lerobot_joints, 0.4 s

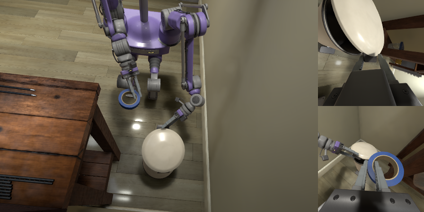R joints -21 -2 126 9 28 159, 449 36 654, 66 38 -65, 53 -85 5, 19. L joints 20 45 147 60 70 0, 516 202 452, 46 -65 -60, 38 -47 80, 42. Torso joints 25. Camera 918 128 1442, -47 2 -88, -8 99 7
{"right_j1.pos": -20.8, "right_j2.pos": -2.1, "right_j3.pos": 126.0, "right_j4.pos": 8.7, "right_j5.pos": 28.1, "right_j6.pos": 158.8, "right_grip.pos": 24, "left_j1.pos": 20.3, "left_j2.pos": 44.9, "left_j3.pos": 146.7, "left_j4.pos": 59.9, "left_j5.pos": 70.4, "left_j6.pos": 0.2, "left_grip.pos": 53, "t1.pos": 25.5}

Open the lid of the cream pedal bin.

{"right_j1.pos": -24.3, "right_j2.pos": 17.1, "right_j3.pos": 139.0, "right_j4.pos": 5.3, "right_j5.pos": 28.3, "right_j6.pos": 161.1, "right_grip.pos": 0, "left_j1.pos": 18.8, "left_j2.pos": 35.5, "left_j3.pos": 131.3, "left_j4.pos": 58.0, "left_j5.pos": 65.1, "left_j6.pos": 17.6, "left_grip.pos": 52, "t1.pos": 25.5}
